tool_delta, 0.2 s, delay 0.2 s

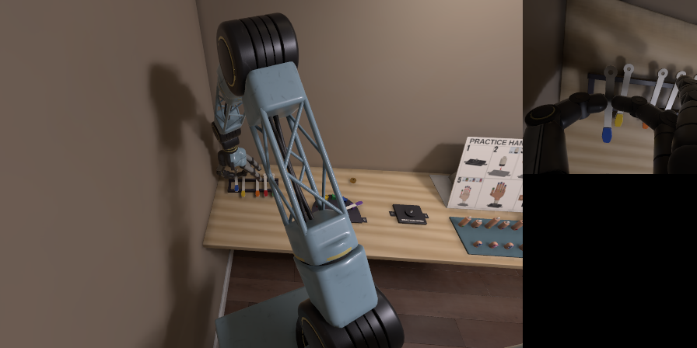R -110 810 732, 5 99 9, 99 -6 10, 4, tips 0 -16 158, 30 103 173, 0 12 160, -30 100 173. Camera 869, 0 74 68, 100 0 0

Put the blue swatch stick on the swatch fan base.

R466582496505498448496t500504498i500499501m500494497r500500500
